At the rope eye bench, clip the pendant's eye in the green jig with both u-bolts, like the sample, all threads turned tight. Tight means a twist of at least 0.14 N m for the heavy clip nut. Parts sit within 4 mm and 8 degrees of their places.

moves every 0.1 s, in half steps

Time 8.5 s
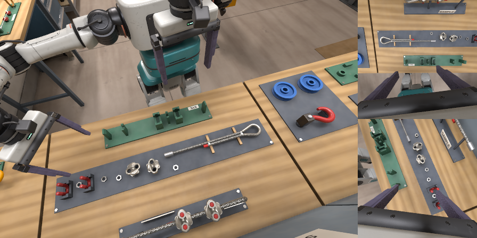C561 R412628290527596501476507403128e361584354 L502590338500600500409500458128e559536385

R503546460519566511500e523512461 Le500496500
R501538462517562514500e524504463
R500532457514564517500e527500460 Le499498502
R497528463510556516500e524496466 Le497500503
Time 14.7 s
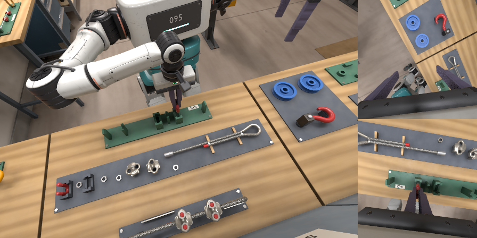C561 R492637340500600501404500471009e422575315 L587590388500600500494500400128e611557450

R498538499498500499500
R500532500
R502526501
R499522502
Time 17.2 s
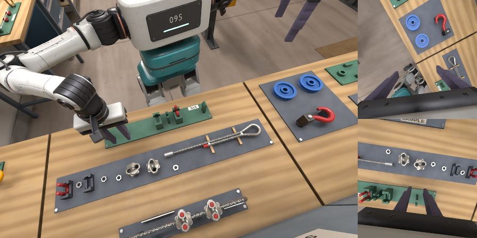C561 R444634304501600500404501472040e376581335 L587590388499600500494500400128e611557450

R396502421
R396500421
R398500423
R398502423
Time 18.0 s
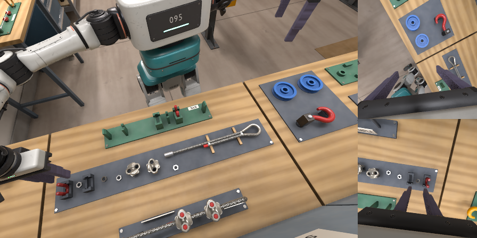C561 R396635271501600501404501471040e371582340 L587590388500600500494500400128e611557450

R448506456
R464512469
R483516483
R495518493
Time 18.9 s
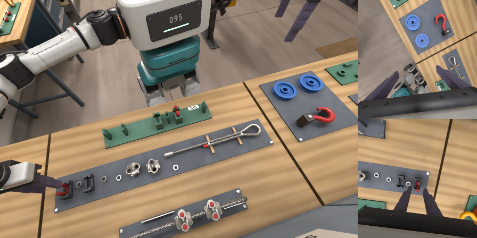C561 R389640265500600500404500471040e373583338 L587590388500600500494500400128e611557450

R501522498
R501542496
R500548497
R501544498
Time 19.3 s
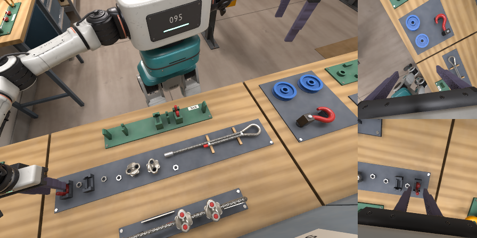C561 R390646265500600500404500471040e373584338 L587590388500600500494500400128e611557450

R500532500
R500520500
R500510500
R500504500
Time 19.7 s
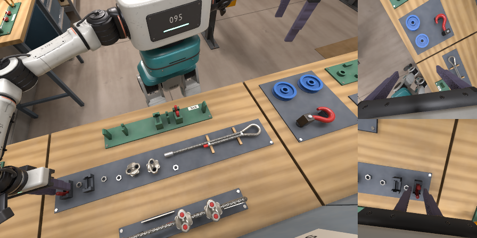C561 R390652265500600500404500471040e373586338 L587590388500600500494500400128e611557450

hold
R500500500500500500460
hold
hold
hold
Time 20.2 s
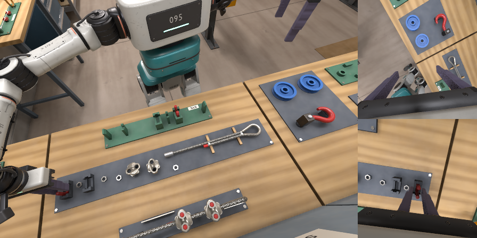C561 R390652265500600500404500471018e373586338 L587590388500600500494500400128e611557450

hold
hold
hold
hold
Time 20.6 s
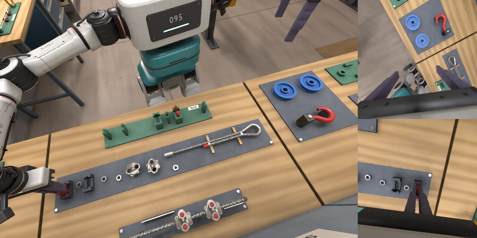C561 R390652265500600500404500471009e373586338 L587590388500600500494500400128e611557450

R500470500
R502434501
R511406509
R526400522
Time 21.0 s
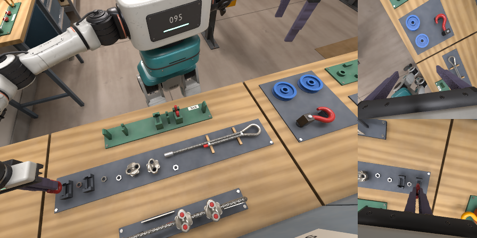C561 R391637266500600499404500471009e373583338 L587590388500600500494500400128e611557450

R556432548
R585474573e480496523
R597496584e482498521
R600500586e490500512
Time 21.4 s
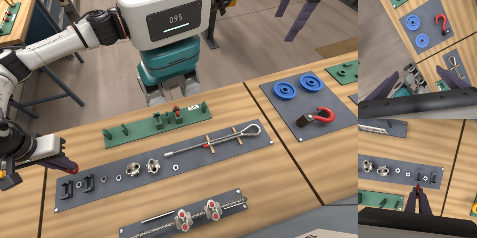C561 R410630281499600499404498471009e370582342 L587590388500600500494500400128e611557450

R600502586e496500505
R600502586e505498494
R601502585e513494485
R603500586
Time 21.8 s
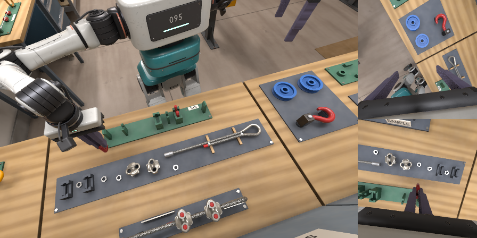C561 R429631298499600499404499471009e370581341 L587590388500600500494500400128e611557450

R603500586
R603502586
R602502587
R600502586e564478450
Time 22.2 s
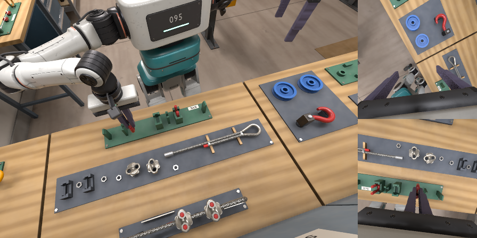C561 R451630316499600499404499471009e380579332 L587590388500600500494500400128e611556450

R594502581
R586504572
R565522553
R539540534
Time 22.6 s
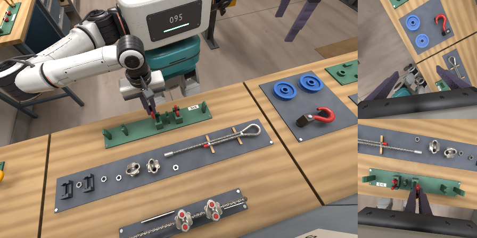C561 R470634332499600499404499471009e396575322 L588590388500600500494500400128e611557450

R520544517
R505540507
R502534501
R500530500
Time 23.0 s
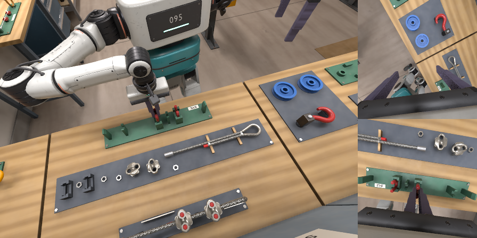C561 R471642333500600500404500471009e398579321 L587590388500600500494500400128e611557450

R500524500
R500518500
R500510500
R500506500500500500523
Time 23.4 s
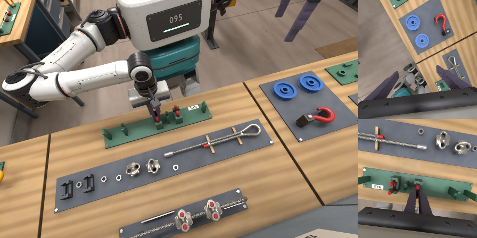C561 R471646333500600500404500471009e397581321 L587590388500600500494500400128e611557450

hold
hold
hold
hold
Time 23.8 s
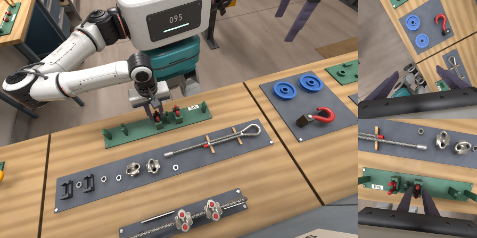C561 R471646333500600500404500471032e397581321 L587590388500600500494500400128e611557450

hold
R500468500
R507438498500494500500
R544442488496468507497
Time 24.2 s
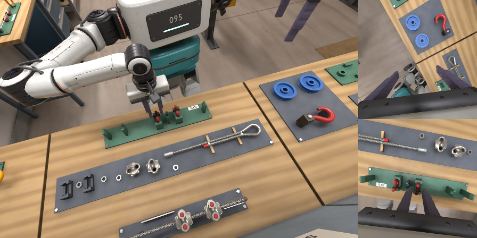C561 R473638333499600499406499466032e398579320 L587590388500600500494500400128e611557450

R586462477491438516500e631462465
R614484469487418521500e657466471
R625498465483412517500
R626504464478408513500
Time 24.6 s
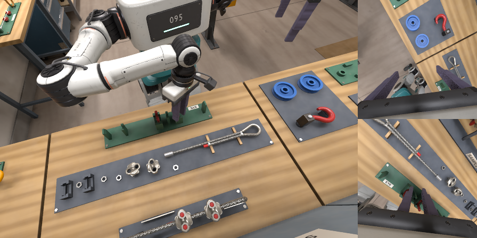C561 R498635326489598485445481419029e430572315 L588590388500600500494500400128e611557450

R630506462477408509500
R633506462475410505500
R628506465474414499500
R613514470477424496500
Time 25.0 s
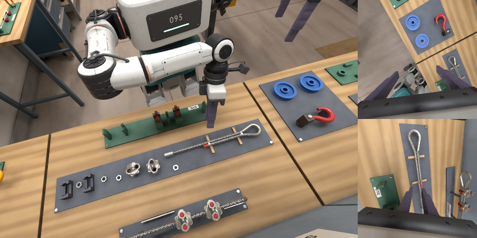C561 R526636318502593464506464407029e452571318 L588590388500600500494500400128e611557450

R589526476483440496500
R551538486490466497500 L500500500
R519544493495486496500
R504538498
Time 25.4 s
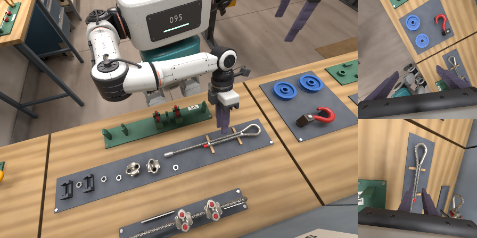C561 R536644316511591459527458413029e457575319 L587590388500600500494500400128e611557450

R498524499
R500516500
R501512498
hold
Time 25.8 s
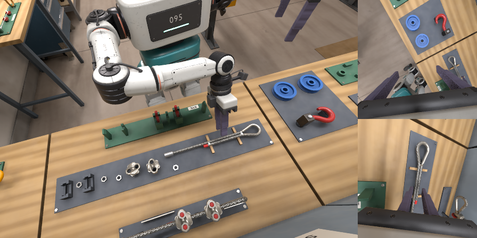C561 R536648315512591459526458413029e457577319 L587590388500600500494500400128e611557450

R498502499
hold
hold
R499520492
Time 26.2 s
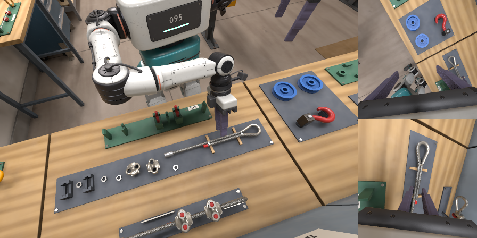C561 R536648315512591459526458413029e457577319 L587590388500600500494500400128e611557450

R502540483
R504544480
R504536483
R503528487
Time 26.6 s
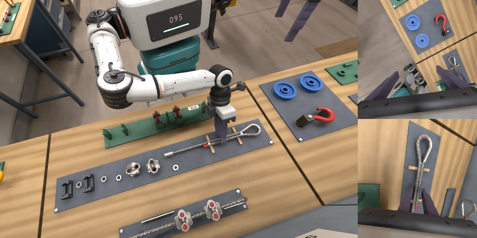C561 R536657311512591460526458413029e457582319 L587590388500600500494500400128e611557450

R502518491
R503510497
R501504498
hold
R500500500500500500471
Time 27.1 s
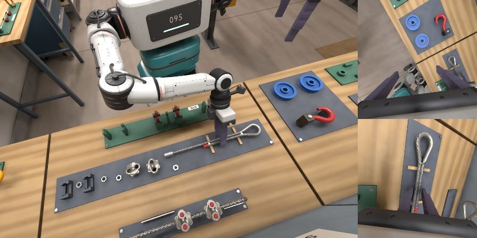C561 R537659310512591459526458413029e457584319 L587590388500600500494500400128e611557450

R500500500
hold
hold
hold
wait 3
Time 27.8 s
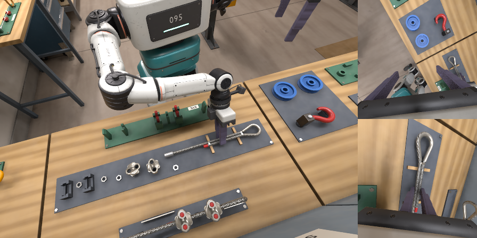C561 R537659310512591459526458413022e457584319 L587590388500600500494500400128e611557450

R500470500
R496438502503500500500
R485414508511500502500
R464408517523502507500
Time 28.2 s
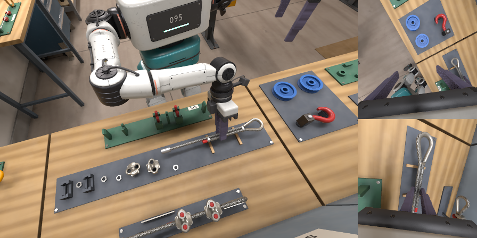C561 R534646312510593466527464411022e455578318 L588590388500600500494500400128e611557450

R441436526539502513500
R423472534551500515500
R416490536555500516500
R415490538557502517500
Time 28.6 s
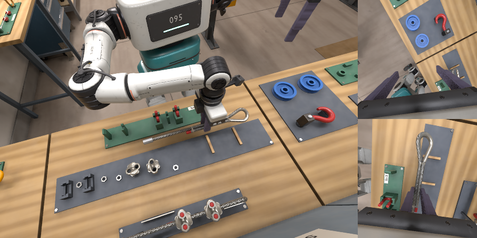C561 R520639318500600498529498404022e444577315 L587590388500600500494500400128e611557450

R415490540558502518500
R414488539558500518500e461524493
R415486538558500518500e463504497
R416484536557502517500e469494497
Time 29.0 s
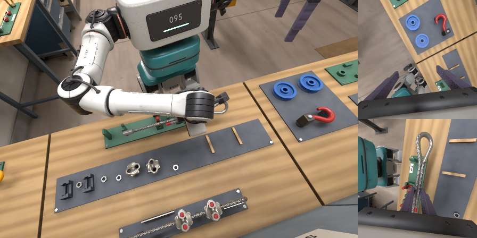C561 R498637327486588546525548416022e436581314 L587590388500600500494500400128e611557451

R417482535557502517500e470498498
R419480533557500517500e474500499
R427482530549500516500e479498500
R438484526544500514500e487496500
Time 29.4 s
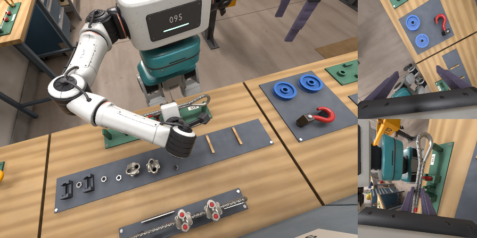C561 R483633334478564573518577438022e430580314 L587590388500600500494500400128e611557450

R456496517536500513500e497512500
R474508509529500509500e513508500
R488514505519498506500e523496501
R496514502510500503500e521498500
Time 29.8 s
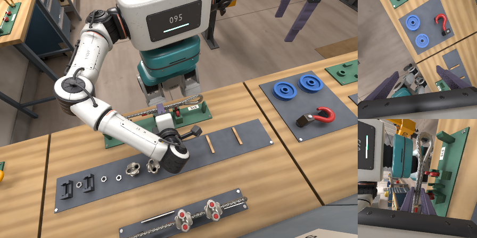C561 R476635336474544586512590458022e431581314 L587590388500600500494500400128e611557450

R500514500506500502500e514502502
R500512500
hold
hold
hold
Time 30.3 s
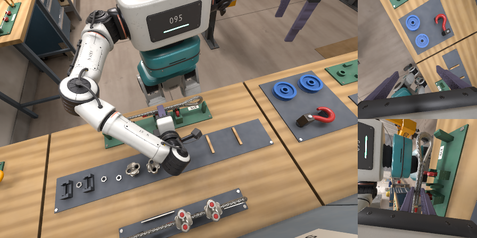C561 R476637336474542587511591459022e434582314 L587590388500600500494500400128e611557450

hold
R500512500
R500524500
R500526500501500498500
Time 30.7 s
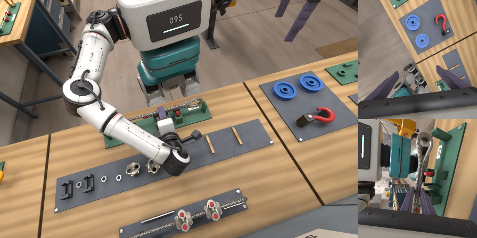C561 R476641336474542587512591460022e434584314 L587590388500600500494500400128e611557450

R500524500
R500518500
R500512500
hold
